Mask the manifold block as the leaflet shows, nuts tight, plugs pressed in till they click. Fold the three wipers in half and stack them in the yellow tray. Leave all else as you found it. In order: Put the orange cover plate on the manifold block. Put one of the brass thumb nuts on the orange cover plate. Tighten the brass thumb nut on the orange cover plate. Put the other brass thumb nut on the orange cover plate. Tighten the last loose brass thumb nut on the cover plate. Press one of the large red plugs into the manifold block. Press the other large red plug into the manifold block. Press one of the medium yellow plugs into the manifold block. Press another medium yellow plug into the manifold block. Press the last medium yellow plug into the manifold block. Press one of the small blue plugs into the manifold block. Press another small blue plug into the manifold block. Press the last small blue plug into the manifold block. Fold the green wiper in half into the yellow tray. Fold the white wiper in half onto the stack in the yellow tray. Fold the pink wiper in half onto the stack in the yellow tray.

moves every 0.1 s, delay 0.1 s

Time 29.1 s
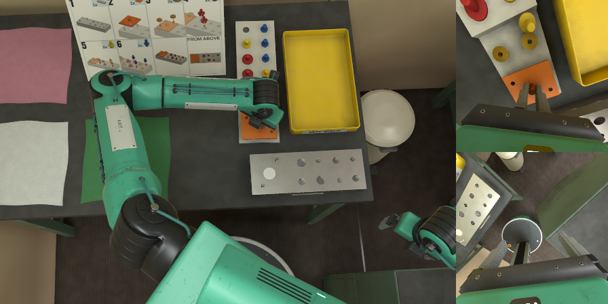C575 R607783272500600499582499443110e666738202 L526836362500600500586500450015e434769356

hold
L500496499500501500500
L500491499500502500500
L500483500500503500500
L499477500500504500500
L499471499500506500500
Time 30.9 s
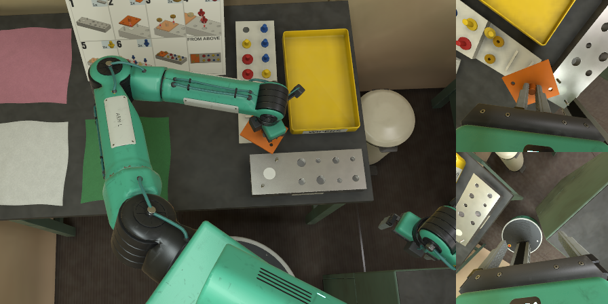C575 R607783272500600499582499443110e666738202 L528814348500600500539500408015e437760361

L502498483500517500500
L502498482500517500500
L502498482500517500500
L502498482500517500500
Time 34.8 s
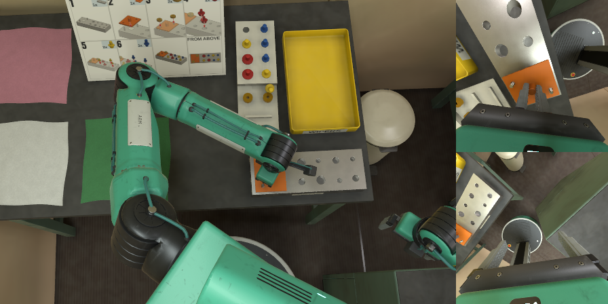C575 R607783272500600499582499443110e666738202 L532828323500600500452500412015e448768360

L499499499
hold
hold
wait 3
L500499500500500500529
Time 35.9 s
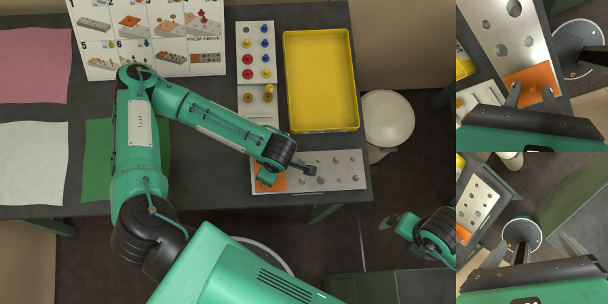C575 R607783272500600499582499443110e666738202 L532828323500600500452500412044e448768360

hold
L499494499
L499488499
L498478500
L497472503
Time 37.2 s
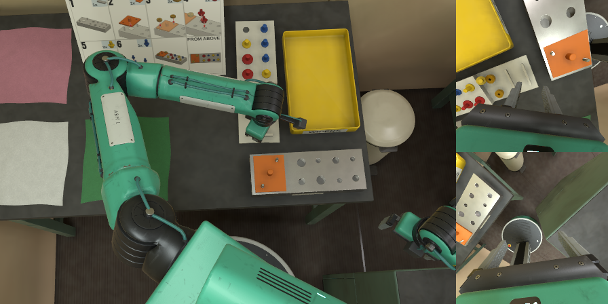C575 R607783272500600499582499443110e666738202 L524817355500600500452500412044e432755361

L488503543
L489505542
L490513538
L491522533e500501500
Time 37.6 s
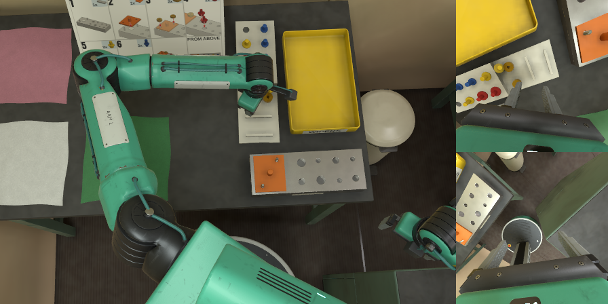C575 R607783272500600499582499443110e666738202 L520820373500600500452500412044e429753360

L493527524
L495526516
L497521509
L498513505
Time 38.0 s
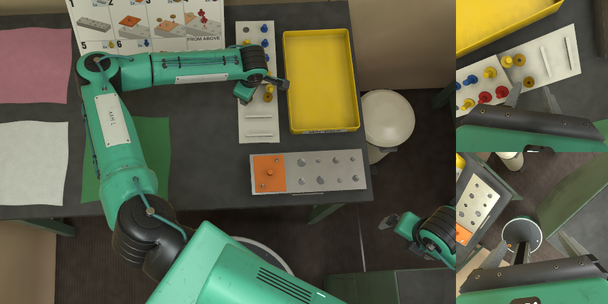C575 R607783272500600499582499443110e666738202 L517831382500600500452500412044e430755360

L499506502
L500501500500499499500
hold
L500498499500500500500
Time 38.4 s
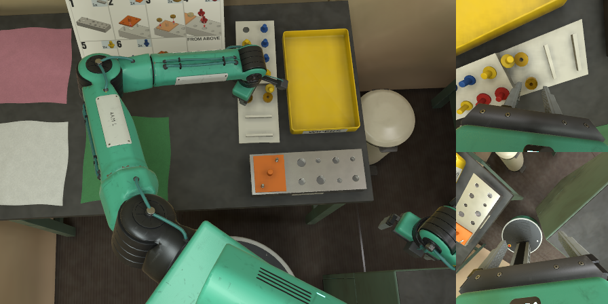C575 R607783272500600499582499443110e666738202 L517833383500600500452500412044e430756360

hold
L500499499
L500501499
L500503499
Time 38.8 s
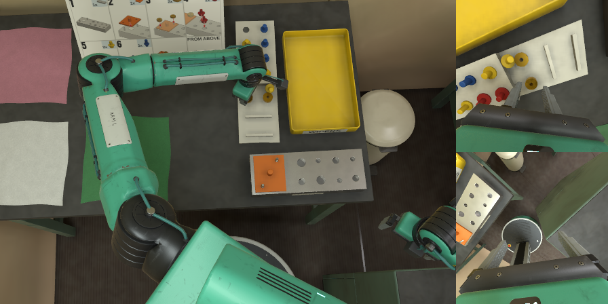C575 R607783272500600499582499443110e666738202 L517833383500600500452500412044e430756360

L500505500
L501507500
L501508499
L500508499
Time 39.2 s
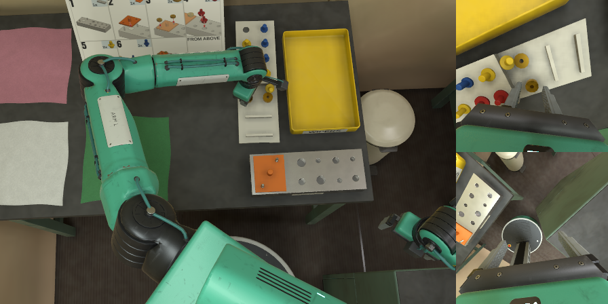C575 R607783272500600499582499443110e666738202 L518837383500600500452500412044e431758360

L499506500
L499503500
L499501499
hold
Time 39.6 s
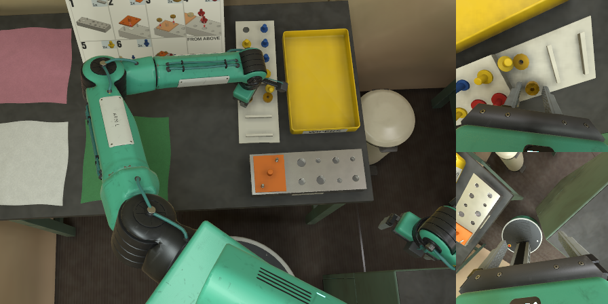C575 R607783272500600499582499443110e666738202 L517839383500600500452500412044e431759360

hold
hold
L500499499500500500460
L500499499500500500460
L500499499500500500460
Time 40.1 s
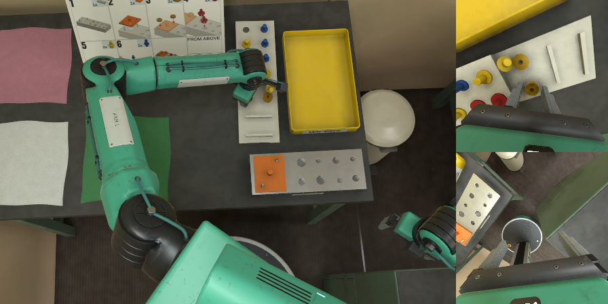C575 R607783272500600499582499443110e666738202 L518839383500600500452500412029e431759360

hold
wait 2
L500494499500498500500
L500488499501496500500
L499480500501494500500
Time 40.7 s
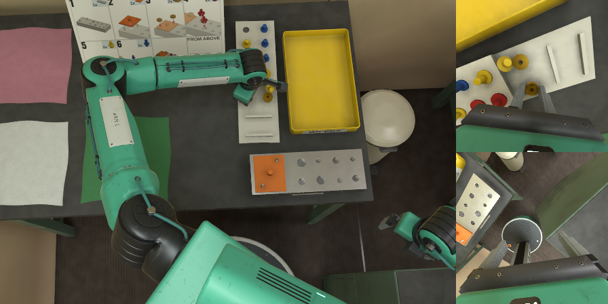C575 R607783272500600499582499443110e666738202 L518837383500600500454500411028e431758360

L499474498500491500500
L502471493500488500500
L504472488500486500500
L504481488500484500500
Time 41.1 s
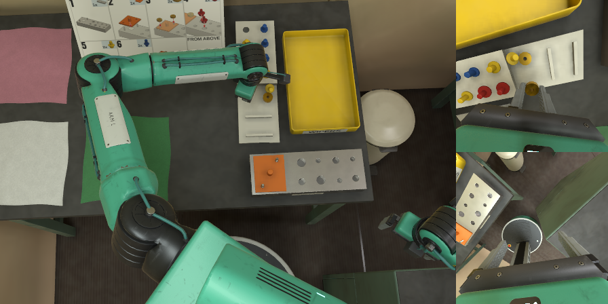C575 R607783272500600499582499443110e666738202 L518826381500600501468501405028e429755360

L503491489499483500500e504498502
L504495488499482500500
L505496487500482500500
L505496485500483500500
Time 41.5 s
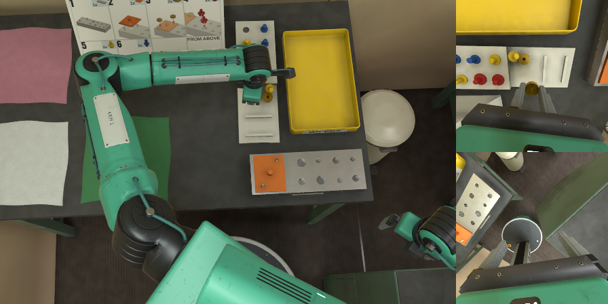C575 R607783272500600499582499443110e666738202 L520822376500600500494500400028e430755360

L506496483500483500500
L506496483500482500500
L506496483500482500500
L506496483500482500500
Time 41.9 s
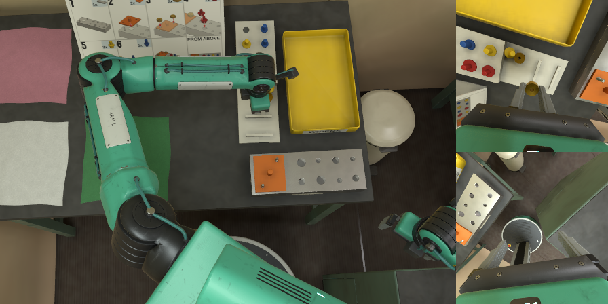C575 R607783272500600499582499443110e666738202 L523821369500600500521500402028e431757360

L506496483500482500500
L506496483500482500500
L506496483500482500500
L506496483500483500500
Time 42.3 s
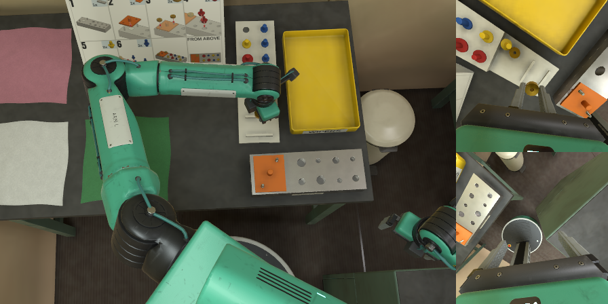C575 R607783272500600499582499443110e666738202 L526820362500600501547500412028e434759360

L506496483500483500500
L506496483499482500500e509504501
L506496483499482500500
L506495483500482500500
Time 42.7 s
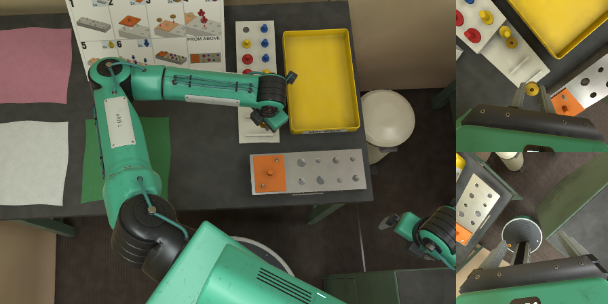C575 R607783272500600499582499443110e666738202 L529818355500600500569500428028e437762360

L506496483500482500500
L506496483500482500500
L506496483500482500500
L505496483500482500500
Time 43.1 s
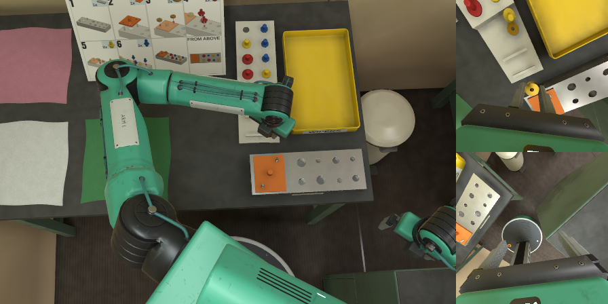C575 R607783272500600499582499443110e666738202 L532817348500600500587500450028e441765360

L506496483500482500500
L506496484500483500500
L505496484500483500500
L504498485500482500500
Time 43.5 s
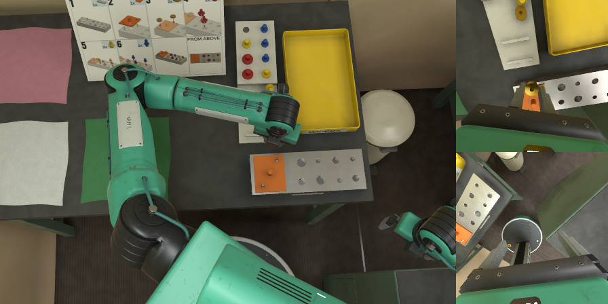C575 R607783272500600499582499443110e666738202 L535816341500600500597500475028e445769359

L504501487500483500500
L505509486500485500500e509509497
L505515486500487500500
L503513489500491500500
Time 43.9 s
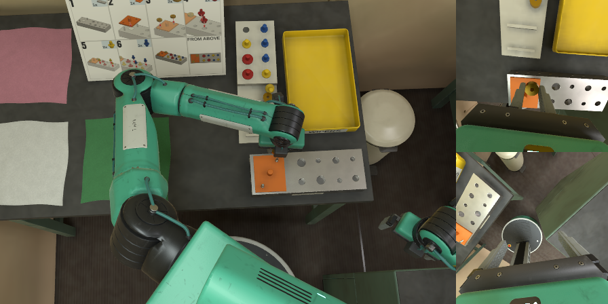C575 R607783272500600499582499443110e666738202 L537818335500600500600500500028e448773357

L501509493500494500500
L500504497
L500500498500499499500
L499499499
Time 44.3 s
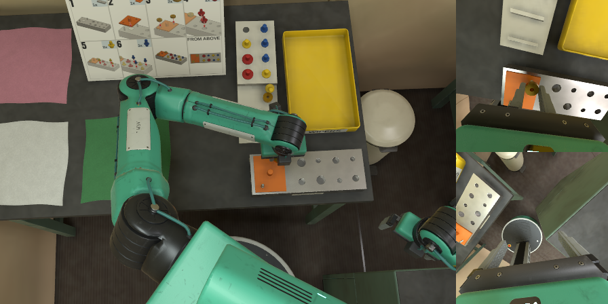C575 R607783272500600499582499443110e666738202 L538822332500600500600500508028e449776356

hold
hold
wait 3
L499500500
L499501500
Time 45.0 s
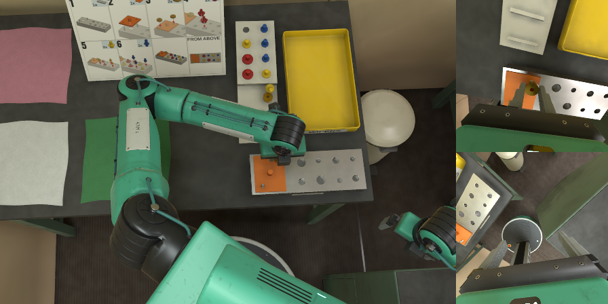C575 R607783272500600499582499443110e666738202 L538822333500600500600500508028e449776356

L499502499
L499502499
L499502500
L499503500
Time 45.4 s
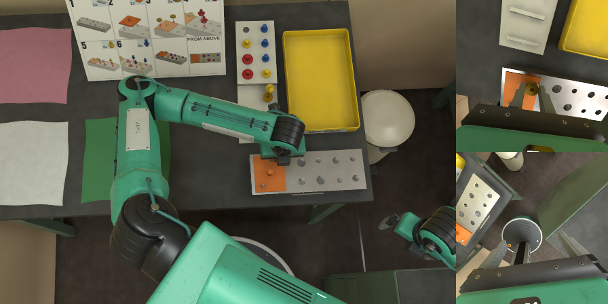C575 R607783272500600499582499443110e666738202 L538823333500600500600500508028e448776356

L499503499
L499502499
L499498500
hold
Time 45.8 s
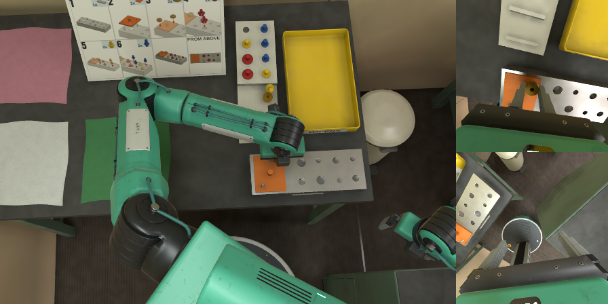C575 R607783272500600499582499443110e666738202 L537824333500600500600500508027e448776355

hold
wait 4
L499500499
L499501499
L499501499
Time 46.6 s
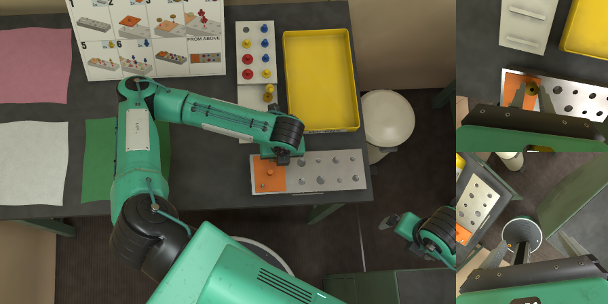C575 R607783272500600499582499443110e666738202 L537824333500600500600500508027e448776355

L500501499500506500500
L500501499500517500500
L499501499500528500500
L499502499500538500500
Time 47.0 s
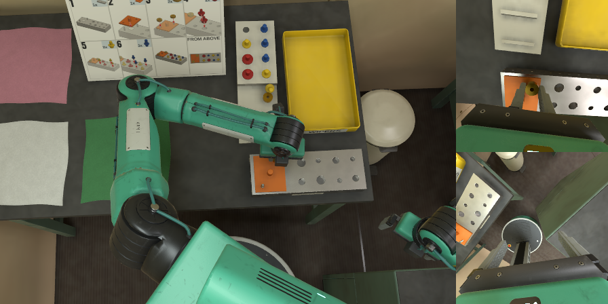C575 R607783272500600499582499443110e666738202 L537825333500600500599500484027e448775356

L499501500500543500500
L499501500500545500500
L499501499500545500500
L499501499500545500500
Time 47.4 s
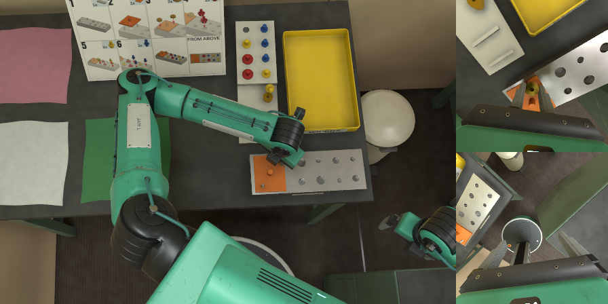C575 R607783272500600499582499443110e666738202 L537826333500600500567500426027e449770359

L499501499500545500500
L499501499500545500500
L499500499500545500500
L499500499500545500500
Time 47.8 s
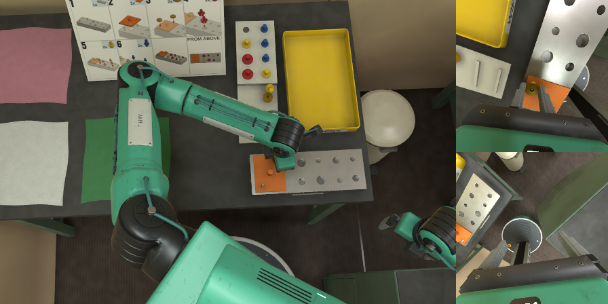C575 R607783272500600499582499443110e666738202 L537827333500600500504500400027e450766361

L499501499500545500500
L499501499500545500500
L499501500500545500500
L499501500500546500500
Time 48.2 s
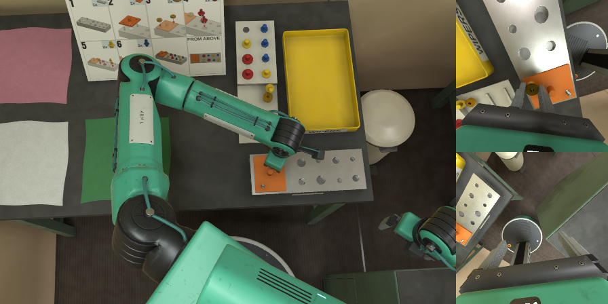C575 R607783272500600499582499443110e666738202 L537827333500600500440500420027e451761363

L499501500500546500500
L499501500500545500500
L499501500500545500500
L499501500500545500500
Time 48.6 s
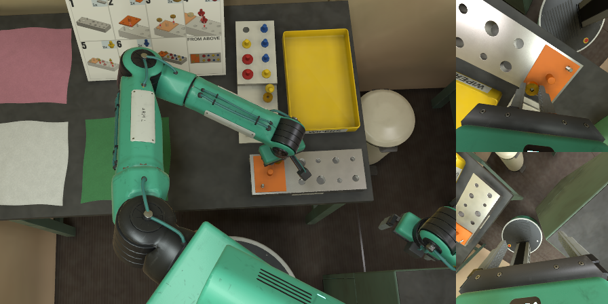C575 R607783272500600499582499443110e666738202 L537827333500600500403500477027e453757365

L499501500500545500500
L499501500500545500500
L499501500500545500500
L499501500500545500500
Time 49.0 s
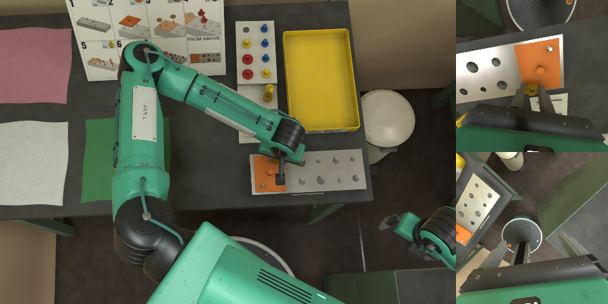C575 R607783272500600499582499443110e666738202 L537827333500600501410500544027e454752367

L499501500500545500500
L499501500500545500500
L499501500500542500500
L499501500500535500500
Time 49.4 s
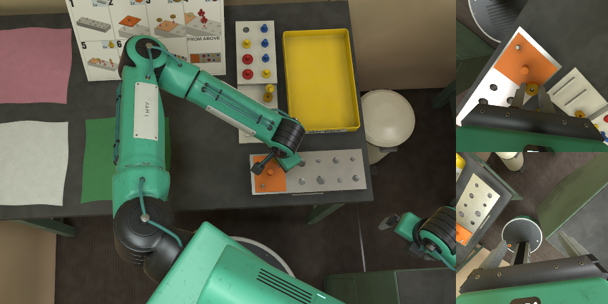C575 R607783272500600499582499443110e666738202 L537827333500600501457499590027e455748368

L499501500500525501500
L499501500500512501500
L499501500500503500500
hold
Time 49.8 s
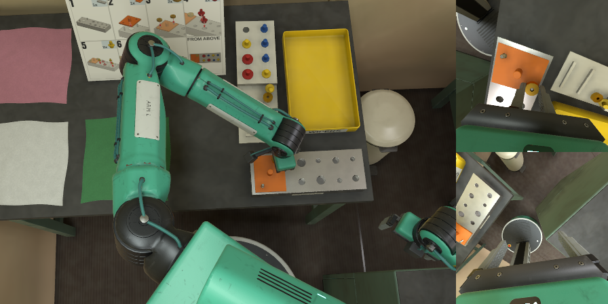C575 R607783272500600499582499443110e666738202 L537827333500600501480499598027e456747368

hold
L499501500500499500504
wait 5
L499499500500500500515
hold
hold
hold
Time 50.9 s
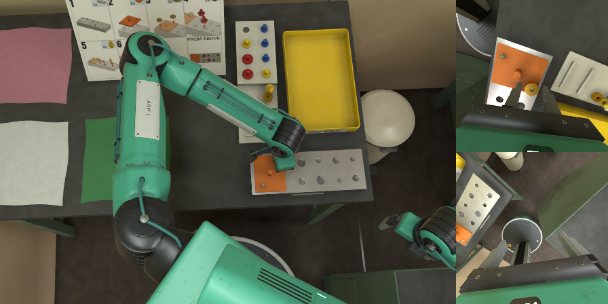C575 R607783272500600499582499443110e666738202 L537827333500600500480500598042e456747368

hold
L499500499500491500500
L500500499500468500500
L500499499500449500500
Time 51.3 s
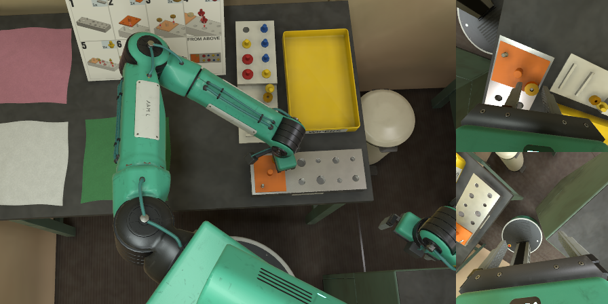C575 R607783272500600499582499443110e666738202 L537827333499600500459500591042e456749368

L499499499501442500500
L499500499501441500500
L499500499500441500500
L499499499500441500500
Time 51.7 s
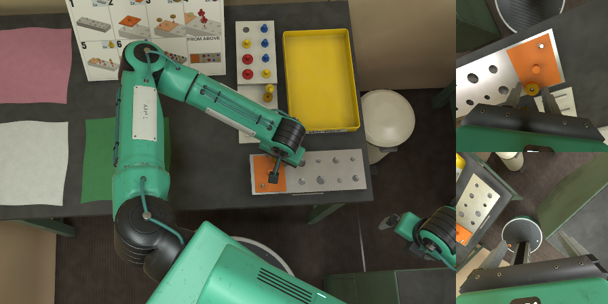C575 R607783272500600499582499443110e666738202 L537827333499600500403499525042e453755366

L500499499501441500500
L500500499501441500500
L499500499500441500500
L499499499500441500500
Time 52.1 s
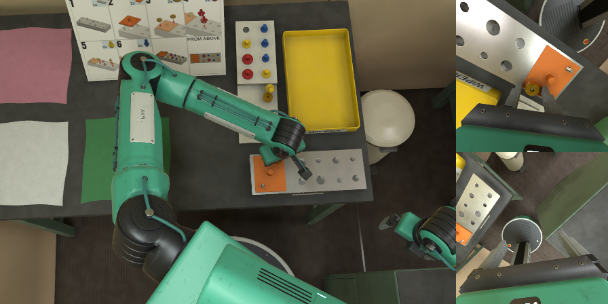C575 R607783272500600499582499443110e666738202 L537827333499600500420500440042e451763363

L499499499500442500500
L500500499501442500500
L500500499501441500500
L499499499500450500500
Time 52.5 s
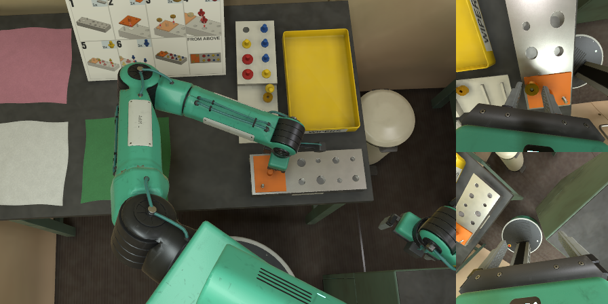C575 R607783272500600499582499443110e666738202 L538827332500600500497500400042e449770359

L499499500500473500500
hold
L499500499
hold
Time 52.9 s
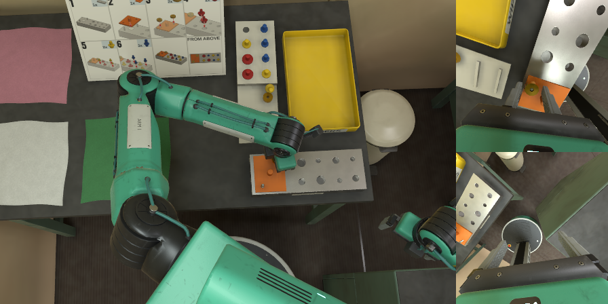C575 R607783272500600499582499443110e666738202 L537827332499600500521500402042e449772358

hold
L499499499500500500494
hold
L499499500500500500494
hold
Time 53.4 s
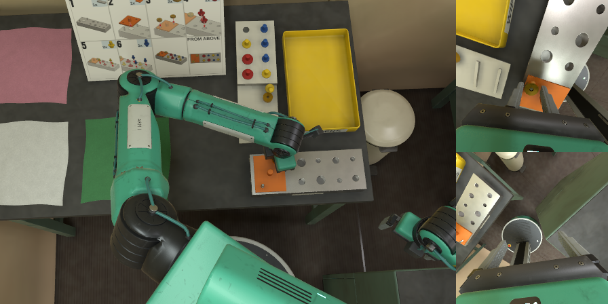C575 R607783272500600499582499443110e666738202 L537827332499600500521500402031e449772358

L499500500500500500494
L499500499
L499500499500500500494
hold
hold
L499499499
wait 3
L499499499500503500500
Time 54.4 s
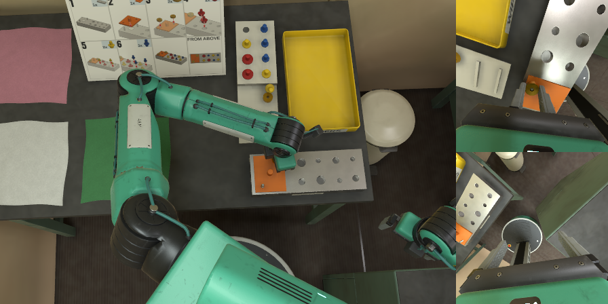C575 R607783272500600499582499443110e666738202 L537827333499600500521500402027e449772358

L499499499500509500500
L499499499500513500500
L499499499500515500500
L499499499500515500500
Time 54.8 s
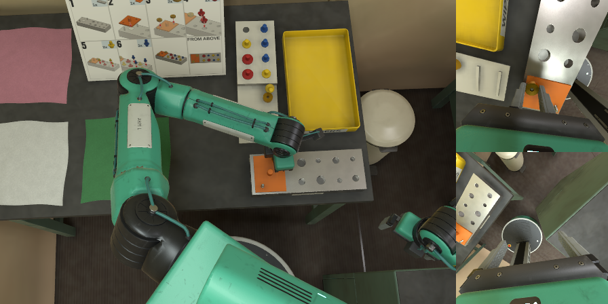C575 R607783272500600499582499443110e666738202 L537827333499600500506500400027e449771359

L499499499500515500500
L500499500500515500500
L500499500500515500500
L500499500500515500500
